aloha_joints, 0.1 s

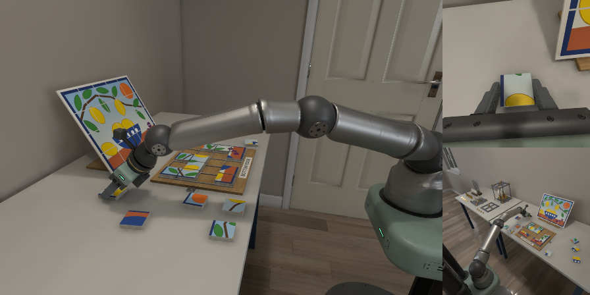R joints -27 68 -23 41 5 32 24, 873 234 20, 69 -1 -72, -2 -100 0, 53. Torso joints 406. Base. Camera 445 789 415, 20 -90 -38, -97 -23 2
[-0.467, 1.186, -0.397, 0.713, 0.090, 0.555, 0.410, 0.48, 0.406, 0.000, 0.000, 0.000]

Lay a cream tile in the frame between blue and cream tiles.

[-0.467, 1.172, -0.396, 0.713, 0.089, 0.569, 0.406, 0.36, 0.406, 0.000, 0.000, 0.000]
